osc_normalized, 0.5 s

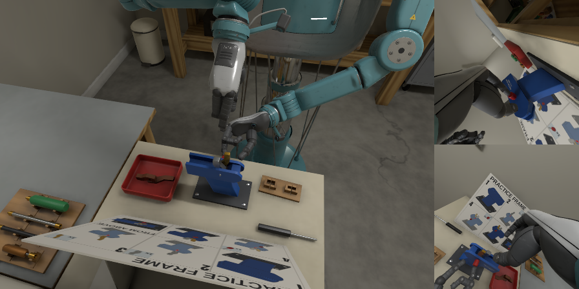R 492 -110 275, 7 0 -100, 100 -6 7, 28, tips 15 17 124, 15 77 126, 6 43 74. L 463 -102 112, 100 -5 0, 5 100 0, 13, tips 15 -28 125, 15 -68 127, 6 -44 74. Base. Camera 840 -33 636, -59 -18 -78, -24 97 -3

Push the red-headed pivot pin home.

[0.000, 0.000, 0.000, 0.000, 0.000, 0.000, 0.41, 0.000, 0.000, 0.000, 0.000, 0.000, 0.000, 0.000, 0.000, 0.000, -0.170, 0.016, 0.022, 0.000, 0.000, 0.000, 0.42, -0.003, 0.080, 0.000, 0.008, -0.049, -0.012, 0.000, 0.000, 0.000, -0.002, 0.000, 0.000]
